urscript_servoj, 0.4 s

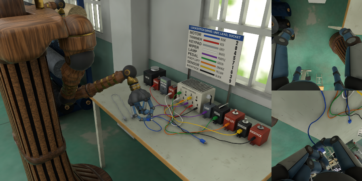R joints -91 44 108 144 -70 -92 37, 372 -364 915, -3 -55 -83, -4 -83 55, 0, tips 0 33 124, 9 -1 163, -1 -29 69, -9 -1 163. L joints 107 95 -77 115 101 -100 142, 399 650 1162, 0 0 -100, 67 -74 0, 195, tips 0 110 179, 110 0 179, 0 -110 179, -110 0 179. Torso joints 341. Base. Camera -351 -1149 1640, 57 69 -45, 77 -64 -2
servoj([-1.5958, 0.7612, 1.8925, 2.5160, -1.2160, -1.6008, 0.6536]) # right
rq_move(255) # right
set_thumb([0.000, 0.033, 0.124]) # right
set_index([0.009, -0.001, 0.163]) # right
set_middle([-0.001, -0.029, 0.069]) # right
set_ring([-0.009, -0.001, 0.163]) # right
servoj([1.8630, 1.6617, -1.3358, 2.0131, 1.7567, -1.7399, 2.4839]) # left
rq_move(0) # left
set_thumb([0.000, 0.110, 0.179]) # left
set_index([0.110, 0.000, 0.179]) # left
set_middle([0.000, -0.110, 0.179]) # left
set_ring([-0.110, 0.000, 0.179]) # left
set_torso([0.341])
set_base([0.000, 0.000, 0.0000])

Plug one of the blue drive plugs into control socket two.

servoj([-1.6523, 0.7571, 1.7625, 2.5061, -1.1725, -1.5559, 0.4211]) # right
set_thumb([0.000, 0.033, 0.123]) # right
set_index([-0.004, -0.001, 0.153]) # right
set_middle([0.001, -0.026, 0.059]) # right
set_ring([0.004, 0.000, 0.153]) # right
servoj([1.8616, 1.6619, -1.3360, 2.0134, 1.7566, -1.7395, 2.4853]) # left
set_base([0.000, 0.000, 0.0002])
